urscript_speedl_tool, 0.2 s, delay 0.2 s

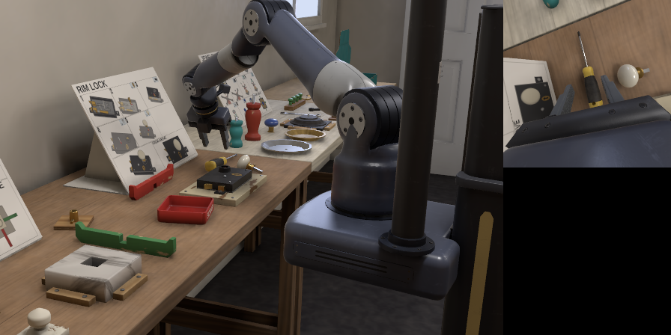R -93 431 1774, 17 86 47, 93 1 -36, 54. Base. Camera 1266, 1 27 96, 100 -2 0

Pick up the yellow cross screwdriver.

speedl(in_tool([-0.027, 0.005, 0.099, -0.02, 0.00, 0.02]), a=5)
rq_move(130)
set_base([0.000, 0.000, 0.00])
